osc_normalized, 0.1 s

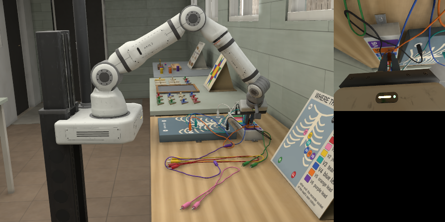R 643 156 878, -7 62 -78, -99 -12 -1, 11. Base. Camera 410 -1461 1312, -8 97 -23, 100 7 -3

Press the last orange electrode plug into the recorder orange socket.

[-0.001, 0.001, -0.003, 0.000, 0.000, 0.000, 0.99, 0.000, 0.000, 0.000]
